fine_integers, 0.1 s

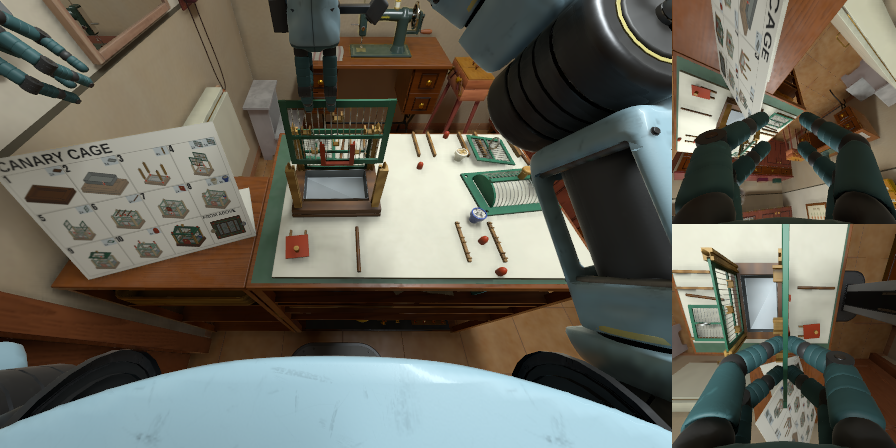R 496 31 335, -1 -1 -100, -100 -2 1, 0, tips 19 -5 131, 19 8 130, -19 8 131, -19 -6 130. L 524 443 352, 34 -35 -87, 82 57 9, 31, tips 19 23 131, 19 -23 131, -19 -23 131, -19 23 131. Base. Head 0 57. Camera 124 3 538, 54 0 -84, 0 -100 0
49635,3107,33461,22344,-21829,-26,0,1866,-548,13078,1857,846,13047,-1857,811,13083,-1857,-568,13005,52441,44279,35220,12523,23345,-2043,3055,1868,2336,13105,1857,-2339,13090,-1857,-2295,13117,-1857,2350,13088,0,0,0,44,10002

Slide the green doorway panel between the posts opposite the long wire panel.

49706,3151,32773,22336,-21844,-24,0,1866,2167,11370,1857,-3439,9059,-1857,-3589,8983,-1857,3425,9114,52431,44284,35221,12525,23349,-2040,3085,1868,2331,13108,1857,-2366,13071,-1857,-2323,13122,-1857,2359,13083,-3,1,0,49,10002
